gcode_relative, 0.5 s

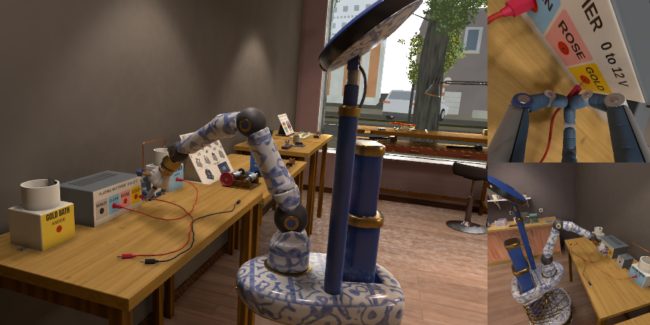R 601 -240 917, 55 -27 -79, -3 -95 31, 4, tips 0 -10 133, 8 5 131, -8 6 134. Base. Camera 207 1230 1374, 1 -98 -20, -100 -2 4

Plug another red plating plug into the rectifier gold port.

G91 G1 X9.9 Y-6.9 Z-4.7 A-0.6 B-0.8 C0.3 S1.9
